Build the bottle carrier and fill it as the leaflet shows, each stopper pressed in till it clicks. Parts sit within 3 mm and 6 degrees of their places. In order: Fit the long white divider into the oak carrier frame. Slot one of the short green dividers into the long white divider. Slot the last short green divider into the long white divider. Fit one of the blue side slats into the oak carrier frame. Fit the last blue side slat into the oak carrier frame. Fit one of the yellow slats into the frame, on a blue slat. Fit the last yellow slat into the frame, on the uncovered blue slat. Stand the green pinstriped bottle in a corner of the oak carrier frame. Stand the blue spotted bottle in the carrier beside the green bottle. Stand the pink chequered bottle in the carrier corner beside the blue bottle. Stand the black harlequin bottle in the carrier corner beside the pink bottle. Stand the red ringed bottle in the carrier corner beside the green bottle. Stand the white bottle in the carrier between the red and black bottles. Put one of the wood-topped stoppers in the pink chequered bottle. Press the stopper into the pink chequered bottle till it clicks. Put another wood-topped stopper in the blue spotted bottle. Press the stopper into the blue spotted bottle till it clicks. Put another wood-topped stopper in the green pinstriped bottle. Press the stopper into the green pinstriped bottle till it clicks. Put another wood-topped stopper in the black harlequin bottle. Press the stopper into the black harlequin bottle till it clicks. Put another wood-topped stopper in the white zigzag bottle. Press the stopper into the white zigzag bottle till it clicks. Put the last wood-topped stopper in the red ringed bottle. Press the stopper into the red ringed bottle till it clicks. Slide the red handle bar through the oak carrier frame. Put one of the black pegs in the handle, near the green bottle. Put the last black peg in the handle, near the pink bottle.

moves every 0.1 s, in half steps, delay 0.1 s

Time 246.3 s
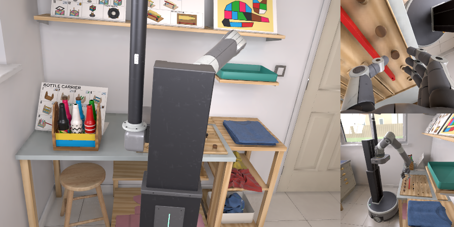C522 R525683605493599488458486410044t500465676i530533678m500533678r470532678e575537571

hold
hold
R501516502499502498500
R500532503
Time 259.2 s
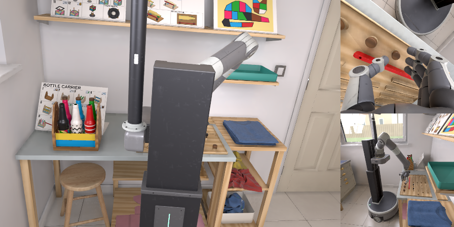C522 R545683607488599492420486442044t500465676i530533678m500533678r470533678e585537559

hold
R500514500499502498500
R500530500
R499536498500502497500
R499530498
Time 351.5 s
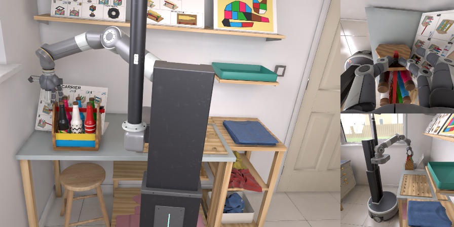C522 R351640600497599511491489599018t500473677i530557678m500515676r470557678e443543562

Rt500487498m500510501
R502498499t500490500m500508501
Rt500495502m500504501
Rt500498502
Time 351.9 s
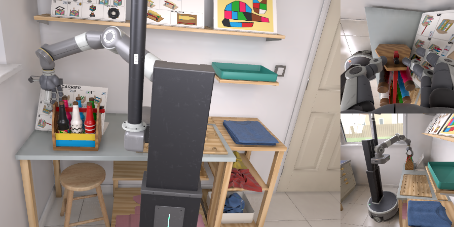C522 R352640600497599511491489599043t500459674i530557678m500525677r470557678e443543562

hold
hold
R500478500t500492500i500491500m500522501r500491500
R500454500t500485500i500498500m500529501r500498500
R502438496t500486500
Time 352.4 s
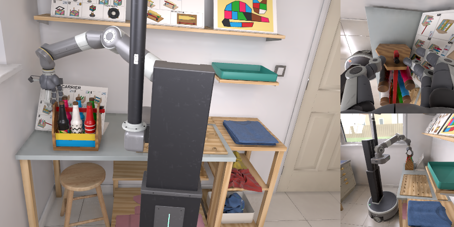C522 R352639600497599511491489599050t500456676i530556678m500529677r470556678e443542562

R502434489i500503500r500503500
R502426473
R505418454m500502500
R508418438e518446474
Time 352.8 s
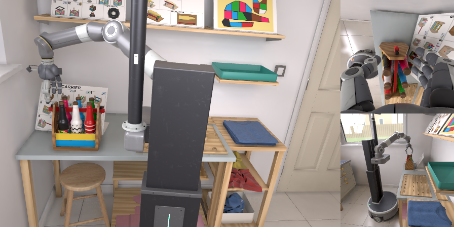C522 R352624598497599511491489599088t500443676i530555678m500554678r470555678e446535559

R508426431e519450473
R508434428e519452468
R509438426e516454465
R509446433e514462469
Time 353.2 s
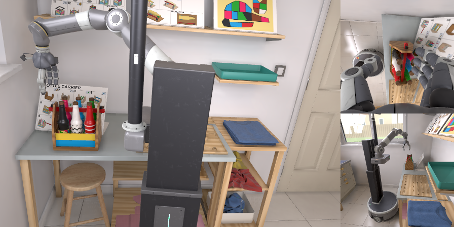C522 R353607583497599511491488599089t500443676i530555678m500555678r470555678e451522552

R508458444
R504478469
R502492489
hold
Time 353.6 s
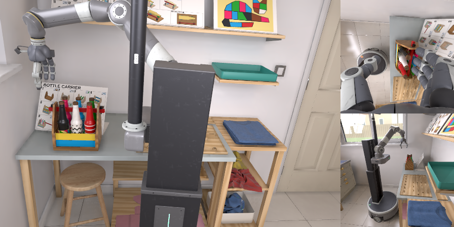C522 R355598571497599511491488599089t500443676i530555678m500555678r470555678e453515547

R500500500
hold
hold
hold
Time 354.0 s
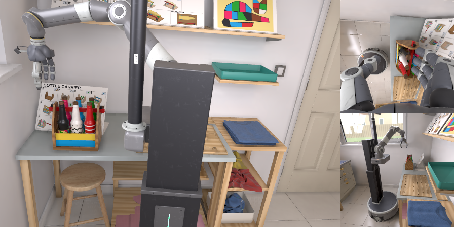C522 R355598571497599511491489599089t500443676i530555678m500555678r470555678e453515547

hold
hold
hold
hold
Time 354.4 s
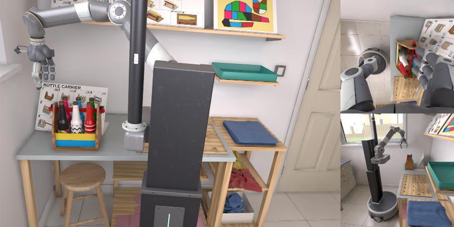C522 R355598571497599511491489599089t500443676i530555678m500555678r470555678e453515547

hold
hold
hold
hold
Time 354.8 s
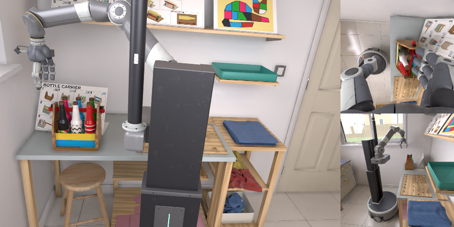C522 R355598571497599511491489599089t500443676i530555678m500555678r470555678e453515547

done
